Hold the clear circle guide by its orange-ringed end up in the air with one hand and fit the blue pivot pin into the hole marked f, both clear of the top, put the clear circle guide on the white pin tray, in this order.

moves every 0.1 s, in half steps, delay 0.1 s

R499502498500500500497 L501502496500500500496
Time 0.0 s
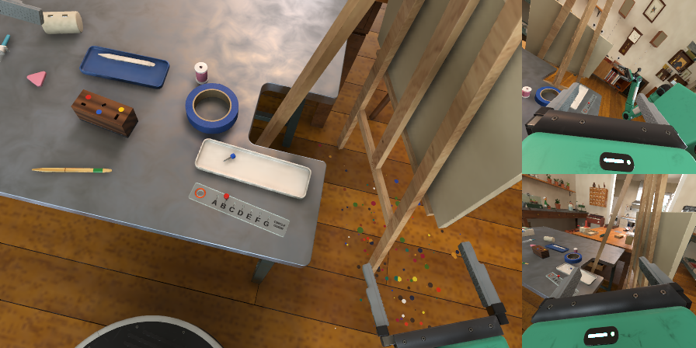C566 R555610271485508599593467517110e522684186 L429591334597508478483457411110e340650285

R501502496500498500500 L502504492501500502500
R501506502499498498491 L510512492505502505490
R501510515497494495500 L521524489508506510500
R496516524496490493488 L533540483512508517496
R494520532492486490500 L543552475517510525500
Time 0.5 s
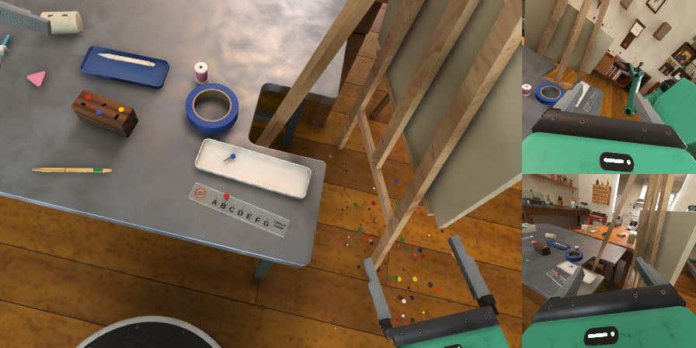C566 R555612274481511598591464522086e524684186 L434596332595517475483461409092e340649286

R493524537491482487500 L550556473518510527500
R492528541489480485500 L552560473520510529500
R490528543489480485500 L552560473520512529500
R484526539489480485500 L550560473520512527500
R479524536489480485500 L549560475520512527482
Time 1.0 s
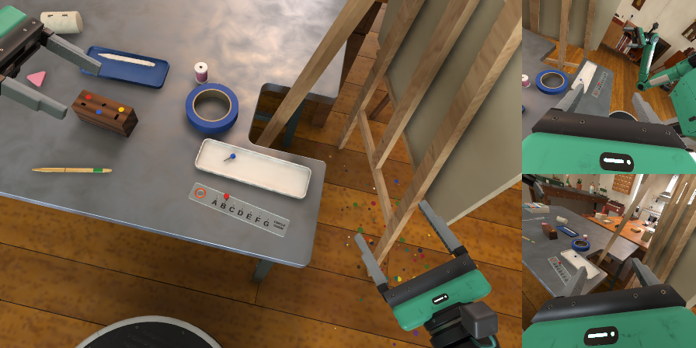C566 R552618286466524591580456541086e536681191 L448612326584545471482473405092e344645292

R474520531489480485500 L547560474520512529500
R469520527489480485476 L547560474520512529500e560494539
R464518522489480485500 L549558475518510527500e567496539
R458516519487480485500 L549558477518510527500e567496537
R457516516487480485500 L547558476520512529500
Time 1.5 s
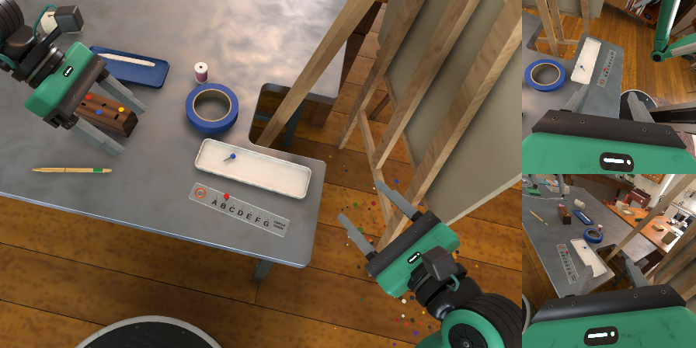C566 R543623295455539580564451560062e545677197 L461628320565571473477484404074e354642301

R457516516489480485500 L547558476520512529483
R457516514489480485500 L549556477520512527500
R457516514489478485500 L546556478520512527500
R459516515489478485500 L546562478520512527500
R460516513489480485487 L546570478520512529500
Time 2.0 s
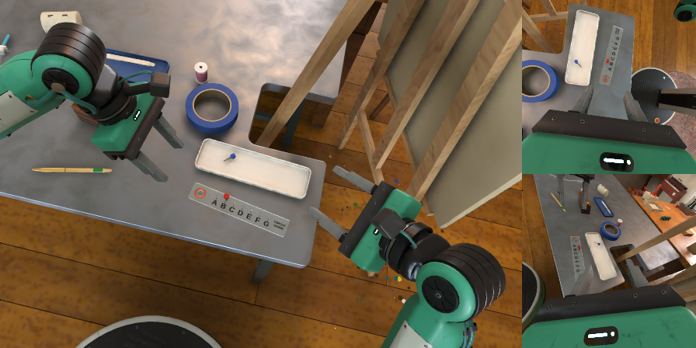C566 R532627300447554565543451576062e551672205 L474644314541589481469495405057e371640308

R462518513489480485500 L542570479518510527500
R462518511489480485479 L535562484516508520500
R467514510491482487500e527470540 L524548487511506513500
R471512508492484490497e533468533 L514532491506504508500
R480510505494490492500e522474528 L508520494503502505500
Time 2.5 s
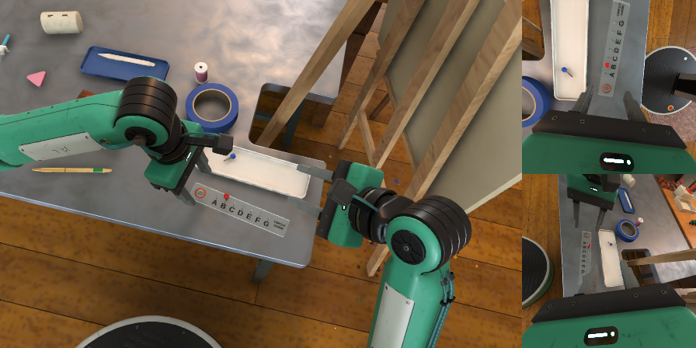C566 R523632304445567550523455586038e558665212 L483659311524597490463500407057e383641310

R485506503497494495500 L503512495
R492502500499496498500 L501504496501500502500
hold
L500500498500500500500
hold
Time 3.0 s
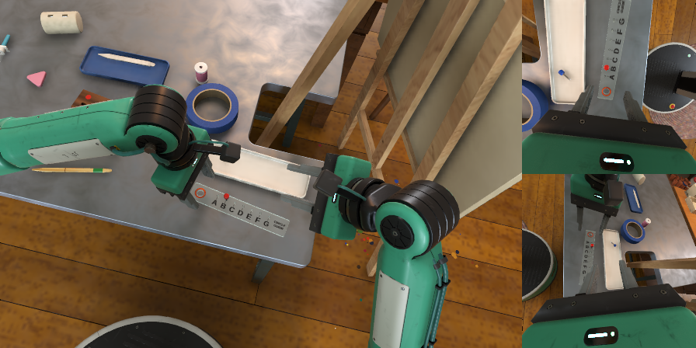C566 R521632304445569547519456588038e559664214 L484660311522597491462500407057e384641310

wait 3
R497500497 L497500495
hold
R497500497
hold
hold
L500510500500500500493
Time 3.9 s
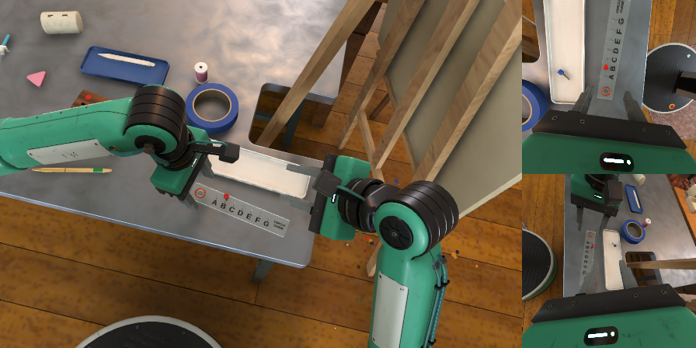C566 R520632304445569547519456588038e559664214 L483660310522597491462500407057e384641309

L500518502500500500491e508512494
L499530504
L500536502500500498500
L500532500
L498522500
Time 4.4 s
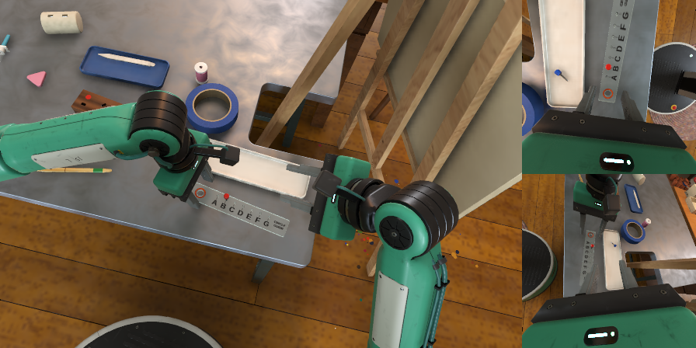C566 R520632304445569547519456588038e559664214 L483667311523597491462500407048e382644307

L499510498
hold
hold
L500502498500498500460
L500502498500498500460
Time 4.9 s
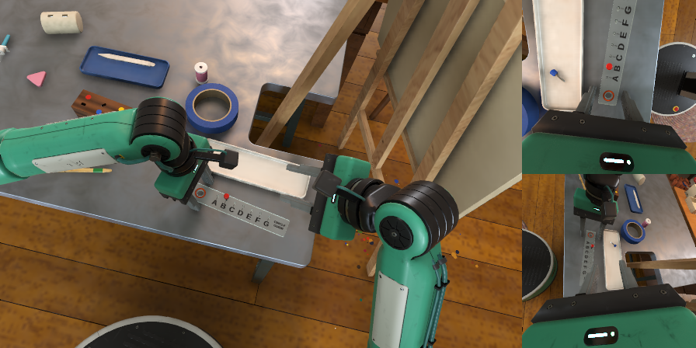C566 R520632304445569547519456588038e559664214 L483669311523597491462500407046e382645307

L499500498500500500464
hold
hold
hold
R496502501499496498500e508486518 L499494498
R490508508495492495500e519476523 L499486498
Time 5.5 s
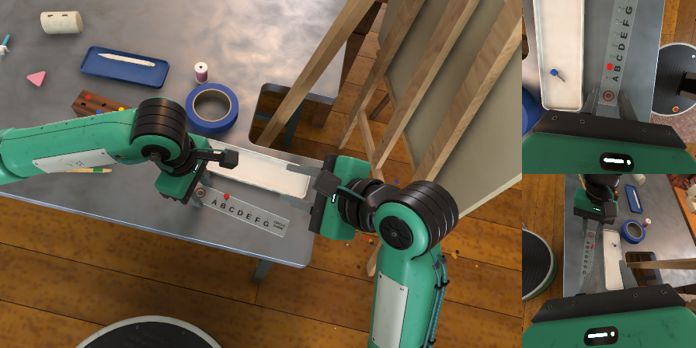C566 R520633304445570546518456588038e559663214 L483668311523597491463500407034e382644307

R482514516492488490500e525464535 L497474497
R474520523491482486500e519460550 L493464494502498500500
R469524527490478483500e522450561 L479452493504494499500
R468528531486476482500e514448569 L465446490504488499500e480460524
R467528533486476480500e503446575 L456446487506486499500e467454525
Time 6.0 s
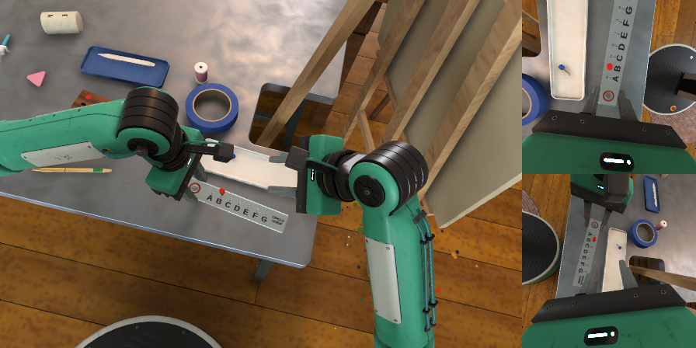C566 R514638312448581529497464593038e566653225 L479658310523597494467503406034e379639310

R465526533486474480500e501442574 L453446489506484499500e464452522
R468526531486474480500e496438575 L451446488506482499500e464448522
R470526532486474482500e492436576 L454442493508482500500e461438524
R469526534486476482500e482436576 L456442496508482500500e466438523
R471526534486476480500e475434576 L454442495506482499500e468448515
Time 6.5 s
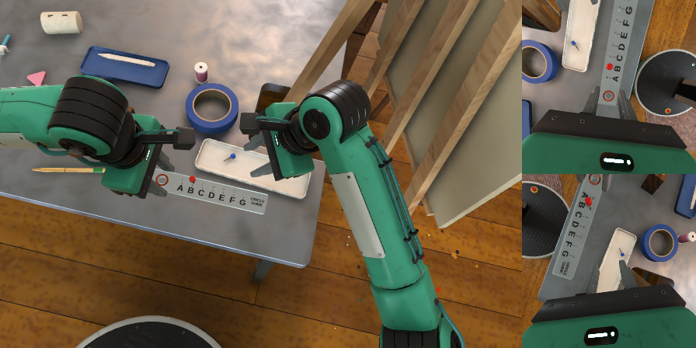C566 R505645321460591506469480593038e566637242 L467642309524597506483510402034e368624316

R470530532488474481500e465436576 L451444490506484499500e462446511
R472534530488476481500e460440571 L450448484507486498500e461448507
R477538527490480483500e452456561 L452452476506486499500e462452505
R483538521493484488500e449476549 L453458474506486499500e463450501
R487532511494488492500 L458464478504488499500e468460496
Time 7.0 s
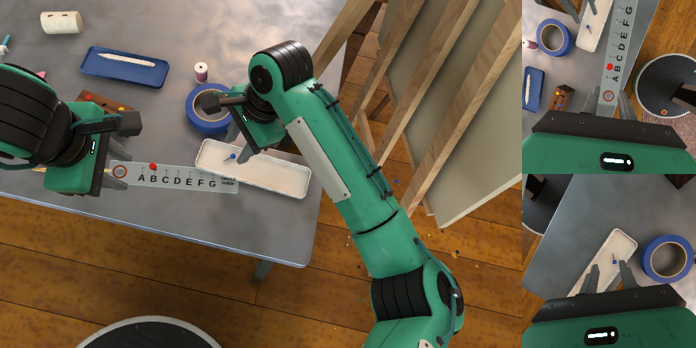C566 R498655330475596488448497586038e559625256 L453629305524596516497517401034e356608318

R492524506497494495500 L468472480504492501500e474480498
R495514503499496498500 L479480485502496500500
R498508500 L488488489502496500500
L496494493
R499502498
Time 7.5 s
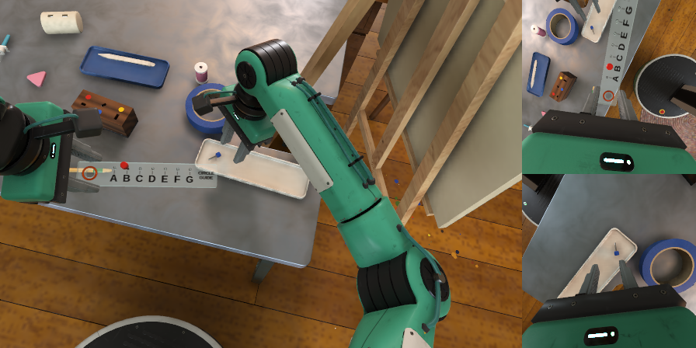C566 R497658331478597485445500584038e556625258 L448624302523595519503519402034e352603317

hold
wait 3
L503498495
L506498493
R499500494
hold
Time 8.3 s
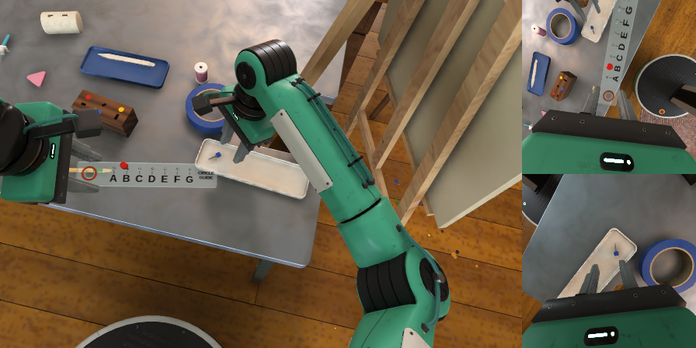C566 R497658331478597486445500584038e556625258 L448624302523596519502519402034e353603318

hold
R500500498
R496502499500500500495
R488504497
R476508496502500500490
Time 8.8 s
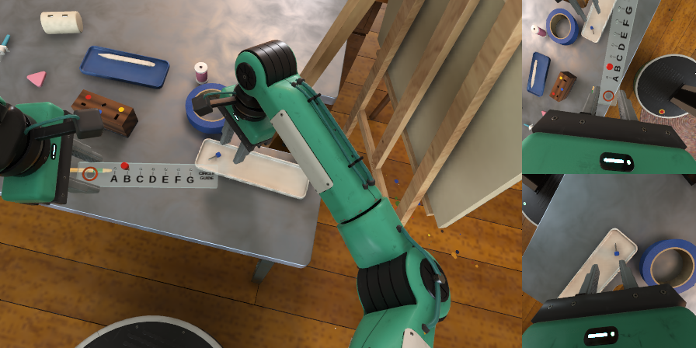C566 R496659331478597485445500584033e555625258 L448624302523596519502519402034e353603318

R462512497502502500500
R464518497
R478524499
R492526498
R499522498
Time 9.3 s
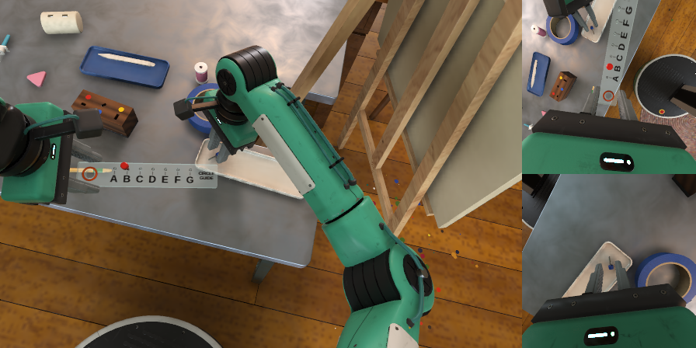C566 R489663332478597486446500584023e551628259 L448624302523596519502519402034e353603318

R501514496
hold
R499502496500500498500
R499500496500500498477
R501500496500500500500
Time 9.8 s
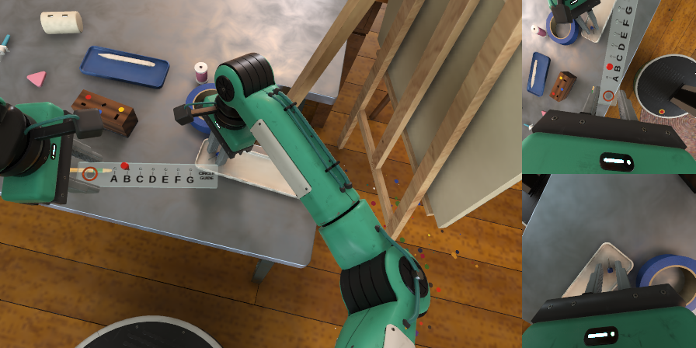C566 R489666331479597486446500584023e551629259 L448624302523596519502519402034e353603318

hold
R500502498
hold
hold
R499488498 L500500502
R501474494 L496502509
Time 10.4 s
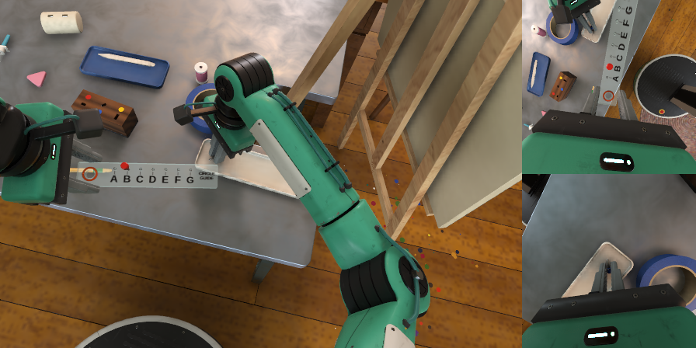C566 R489665331478597486446500584008e551629259 L448624302523596519502519402034e353603317

R511458482508496494500 L489504520499500498500
R520452470517492490500 L482506531
R529456458524488485500 L475508543
R536466451527488484500e547484476 L472510555500500498500
R537472449527488482500e550482473 L475512562
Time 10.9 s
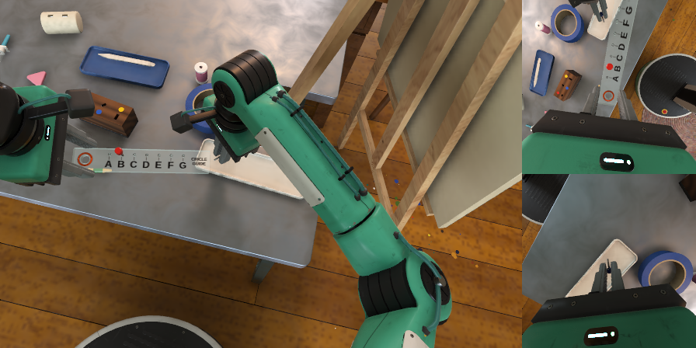C566 R494655325488599500441493580008e562625254 L443626311524595518502518402034e341604312

R536472451527486482500 L483514564499498498500
R534470455527486480500 L503518563499498498500
R532470460527486480500 L528520556499500496500
R531470466527488482500 L551522543
R527468472527488482500 L565520530500500498500
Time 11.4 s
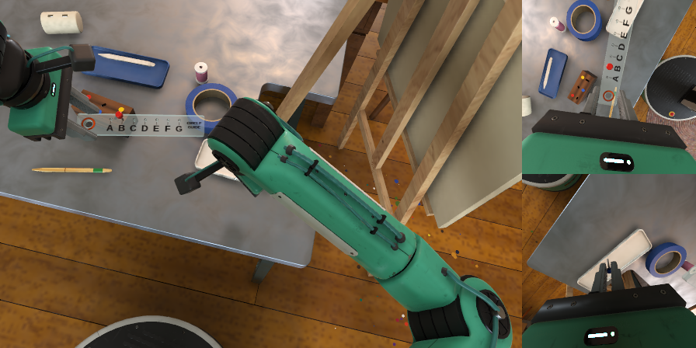C566 R503647313504597526430484569008e575620245 L444631328526595516503516401034e341607311

R524468479529486480500 L572514515500500498500
R520466486529486480500 L576510502
R516466492529486482500 L577506490499500496500
R513466497527486482500 L575504479
R509466504529488480500 L573500472
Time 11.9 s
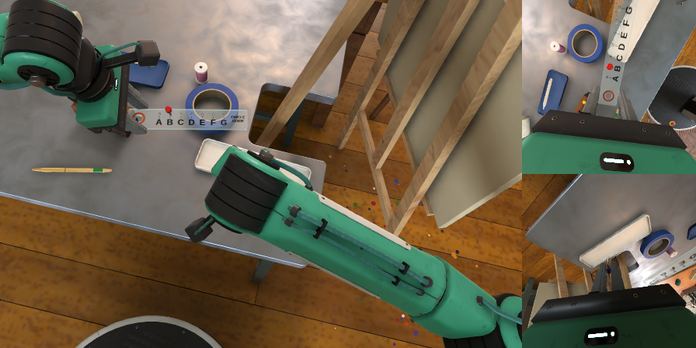C566 R509638310515584552419481555008e581615240 L463634331528595515504515401034e360611318

R508466508529488480500e514480491 L570498467500498498500
R508468510529486480500 L561498467
R506470510529486480500 L554498472499500498500
R505474512529486482500 L540498479
R504476515529486482500 L529498482
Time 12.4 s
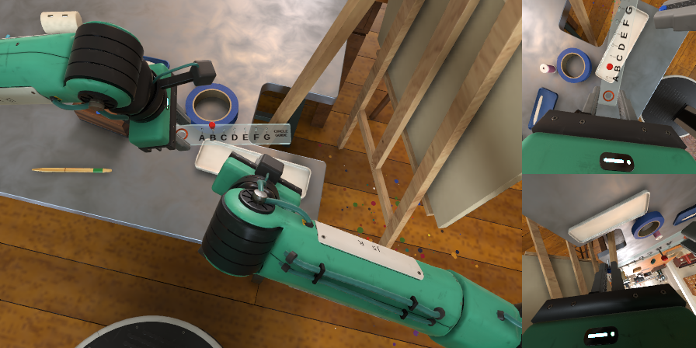C566 R512628313521563575410483540008e585611237 L480634324529595515504514401034e377612322

R502478517529488480500 L517500488
R500480516529488480500 L513500491
R500482518529486480500e512498482 L508500494
R500486518529486480500e512498482 L506498493
R499486520529486480500 L503500495
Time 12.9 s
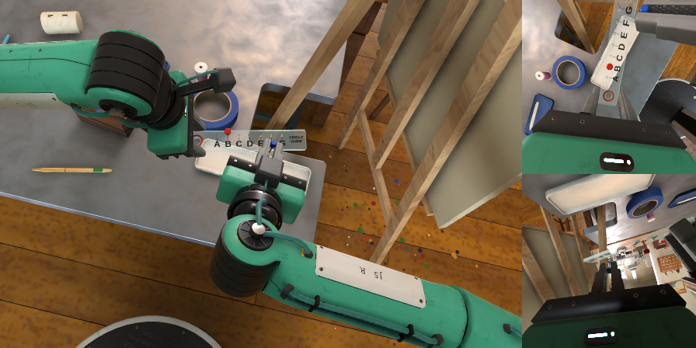C566 R513622318520537591404491525008e588610233 L484634322529595515504514401034e380612322

R497488520529486482500 L501500496
R498490516525488483500
R499492512522490485500
R498504508514494491500
R497516505507496496500
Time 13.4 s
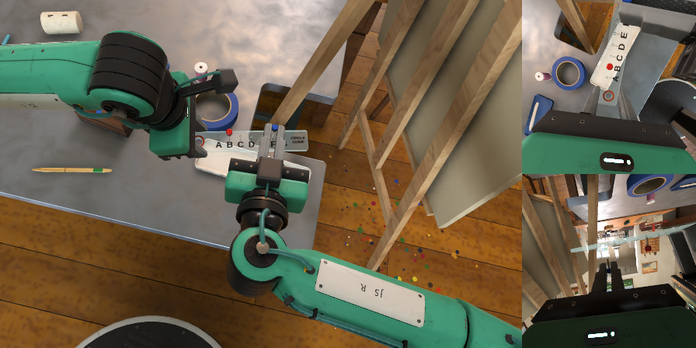C566 R514619323514512598401502514008e590613229 L484634322529595515504514401034e381612322

R498518501e498502501
R498512500e497500503
R498506500e497502503
hold
hold
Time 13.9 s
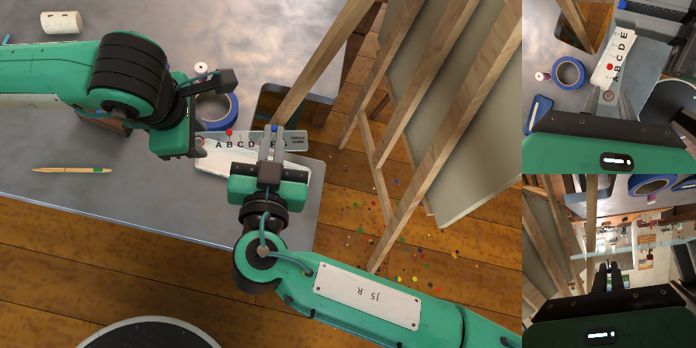C566 R514622324513510599401502513008e590614228 L484634322529595515504514401034e381612322

R497502497
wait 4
R496502499 L499500498
L496500499
R496502499
hold
L501500496
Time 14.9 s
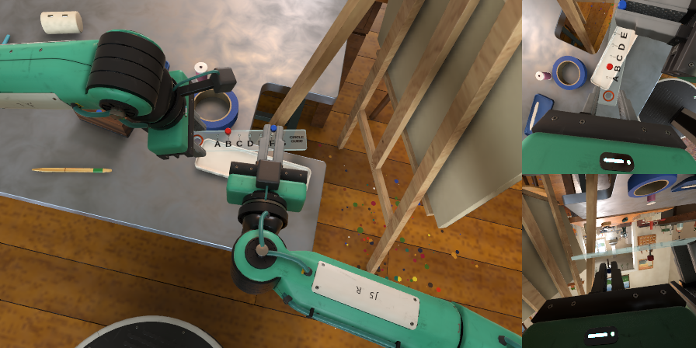C566 R513623324513510599401502513008e590614228 L484634322529595515504514401034e380612322

hold
R496502499
R496506501500500502500
R496508501
R496508499
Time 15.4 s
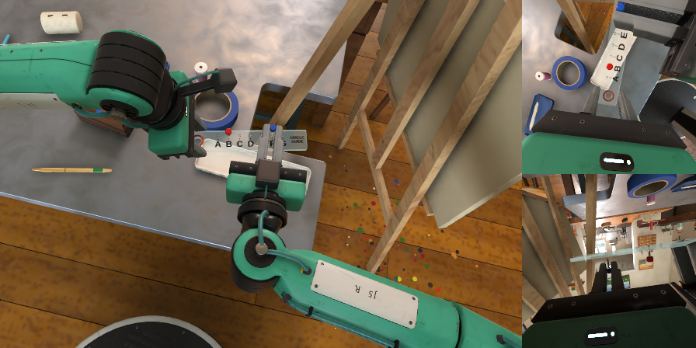C566 R513623325513511599401501513008e589615229 L484634322529595515504514401034e380612322

R497510497
R497510497
R498508500
R498508500
hold
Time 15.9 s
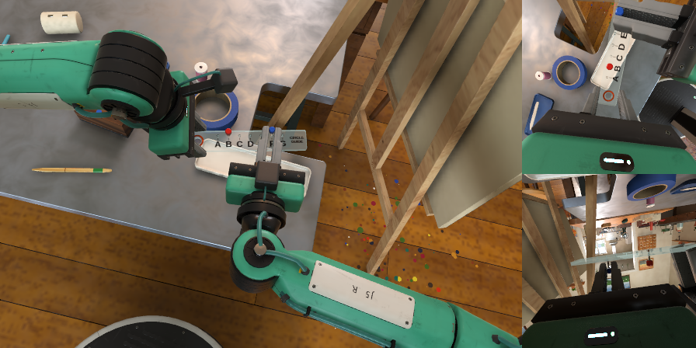C566 R513625325513510599401501513009e589616228 L484634322528595515505514401034e380612322

hold
hold
R497504497498498501500
R499506498
R499504498498500500500
hold
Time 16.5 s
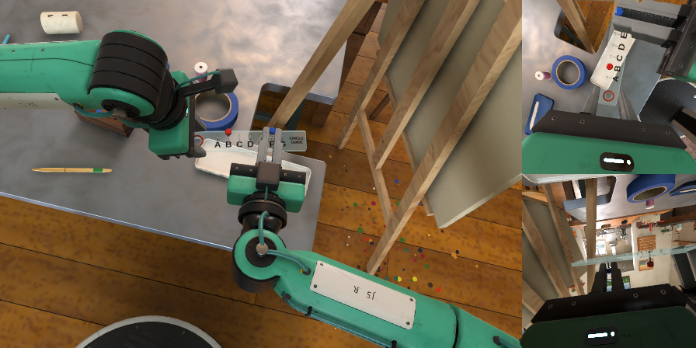C566 R513626325512512599401501512008e589616228 L484634322528595515504514401034e381611322

R496502499
hold
R497502497500500500517
hold
hold
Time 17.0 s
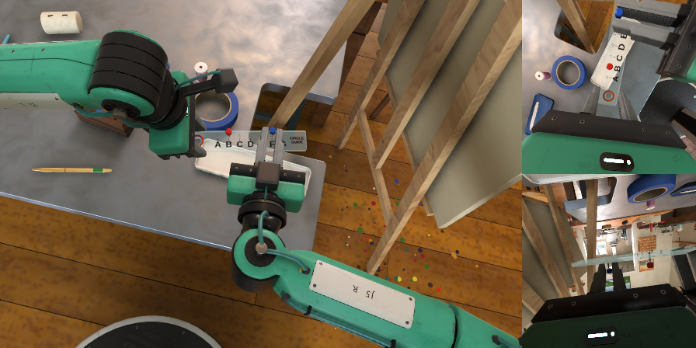C566 R513626325513512598401501513025e589616228 L484634322529595515504514401034e380612322

hold
R498502493
R493504469500500492500e502494500
R489504444498500481500
R488504439499500471500
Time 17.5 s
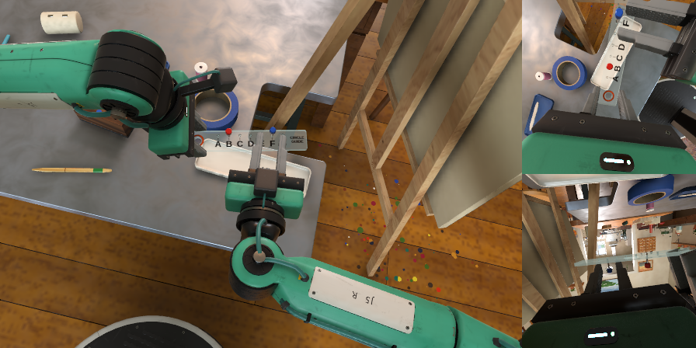C566 R513627319514512598401507513025e590615227 L484634322529595515504514401034e380612322

R488508448500500465506
R489508458501500461500e498494510
R489508462499500461504e497490514
R490506467499502461500e494490517
R491506471501502463504e494492515
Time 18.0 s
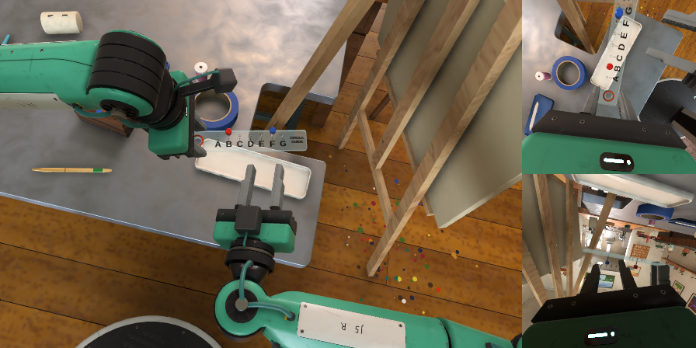C566 R510628308518507598410541514035e589615229 L484634322529595515504514401034e380612322

R491508477501500463500e495490513
R494508484499500461505e495488513
R495506488499500461500e494486515
R494506492501500463504e496484516
R496506499501502463500e496482517
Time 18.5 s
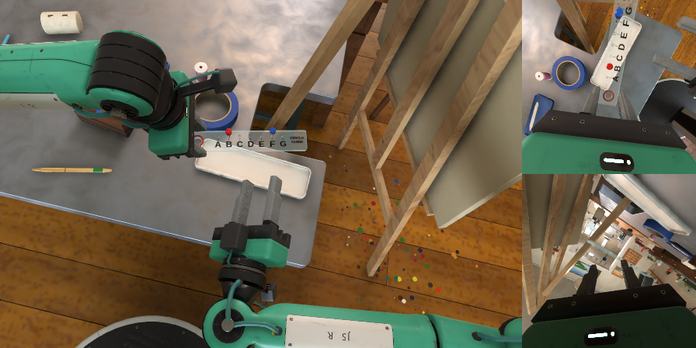C566 R509630304520500598429569514048e587613233 L484634322529595515504514401034e380612322

R499506504499502463503
R500504508499500463500
R501502515501500463500
R503502521501500463500e496470517
R504500526499500463500e495464519
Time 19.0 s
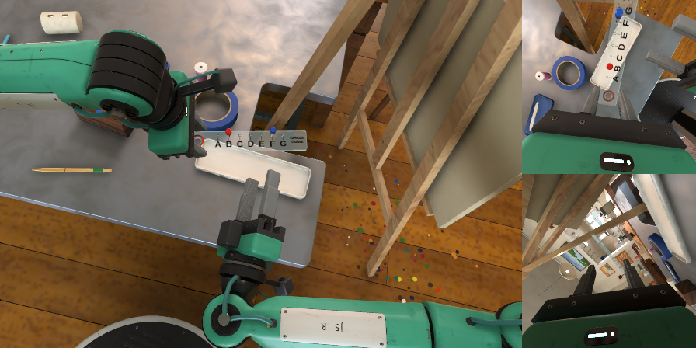C566 R510630308520494598457589515051e585608238 L484634322529595515504514401034e380612322

R505498530499500461500e496464517
R507496532499500461500e494464517
R509494539501502463500
R510494546500502465500
R510492554499500469500
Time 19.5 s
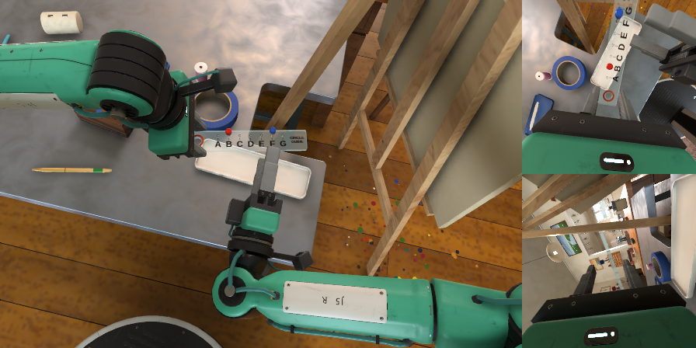C566 R513629319519487597491598515051e584599242 L484634322529595515504514401034e380612322

R509488556498500475500e489464520
R504492536499500487500
hold
R499502498
R499502496500500500471
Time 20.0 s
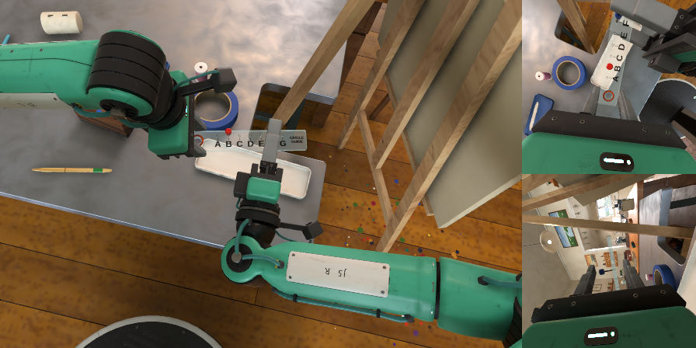C566 R514627327517486598502599514051e583594244 L484634322529595515504514401034e380612322

hold
hold
L499500498500500498500
R497500497500500498493
hold
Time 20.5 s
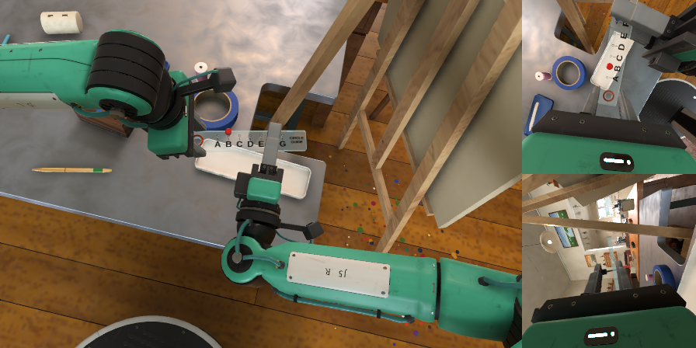C566 R514627327517486597502599514026e583594245 L484634322530594515504514401034e380612322

L501500496
hold
R497502497
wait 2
R497500497500498500524
hold
L501500496
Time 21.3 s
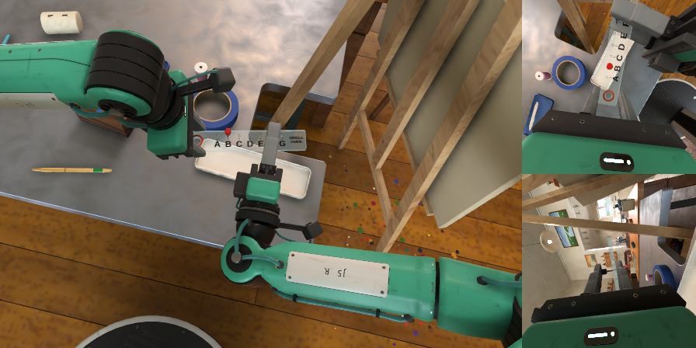C566 R514627327517486598502599514047e583594244 L484634322530594515505514401034e380612322

R499502498
R498502493
R495504486
R493504478
R493504469
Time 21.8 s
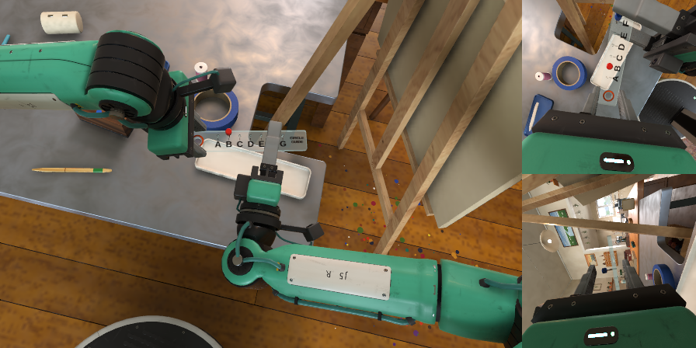C566 R514627325517486598502599514050e583595244 L484634322530594515504514401034e380612322

R491506459e500508498 L498502500498502500500
R488508446e501512496 L497508505498506501500
R486504447502498500515e501514494 L497522514495512503500
R485498459504496501500e507516489 L496542524491520504500
R489488471506494499515e511516482 L506562528489526503500
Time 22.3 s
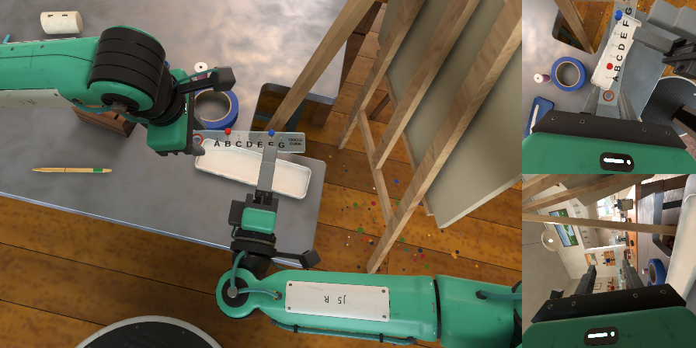C566 R512628314516485598502599515064e585598242 L484637325529595510497511401034e378613322

R493480469e512504482 L521580526489528503500
R499482471e512494486 L529582517491526504500
R499488479502498500500e506490493 L527574509493520502500
R497494487e503496495 L517556506496512501500
Re503498497 L508540502498508500500
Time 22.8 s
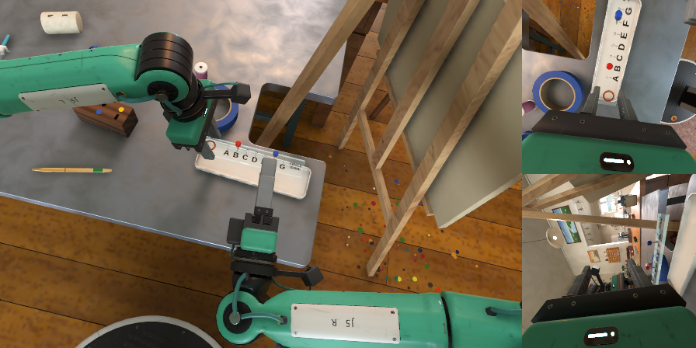C566 R511624308513483598501598517069e587598239 L489657330526597495475501403034e383621320

R497500497 L502522500500504500500
L500512500
hold
hold
hold
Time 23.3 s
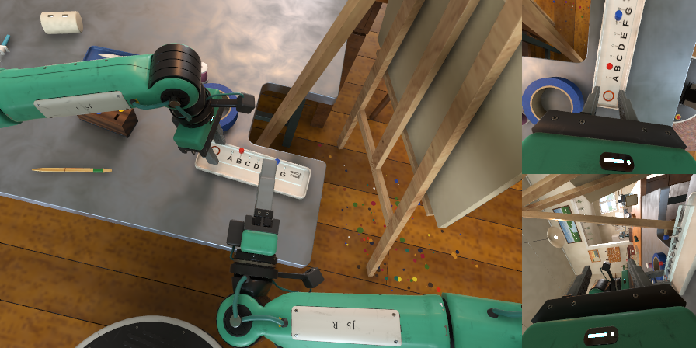C566 R511624307513483598501598517069e587598239 L490662331525597494473501404034e383622319

L499506498
L500514498
L501522496498500500500
L501524496
L499522498
L499516498
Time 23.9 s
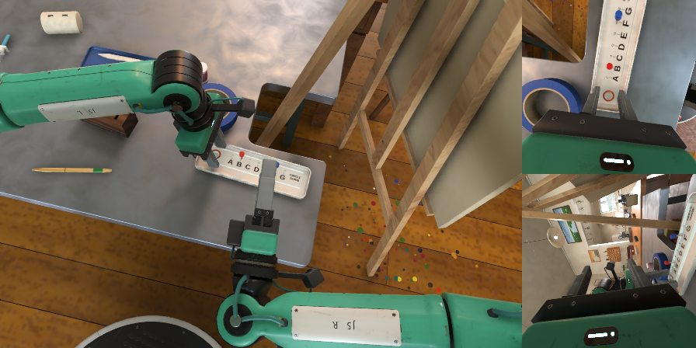C566 R511624308513483598501598517069e587598239 L490666331525597493473500404034e383624318

hold
hold
hold
L500500498500500500510
L500502498500500500505
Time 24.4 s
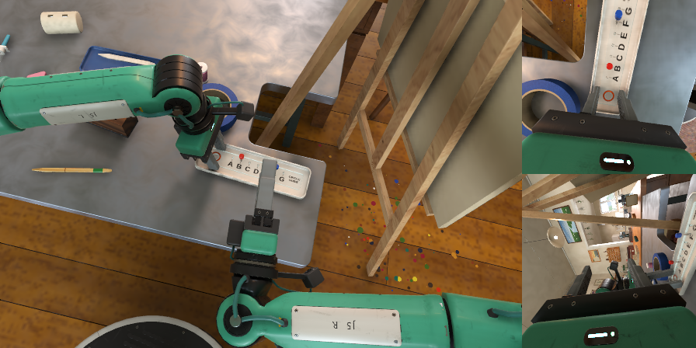C566 R511624307513483598501598517069e587598239 L490668331525596493473500404036e383625318

hold
L499500498
L499500498
hold
L499494498
L499480498
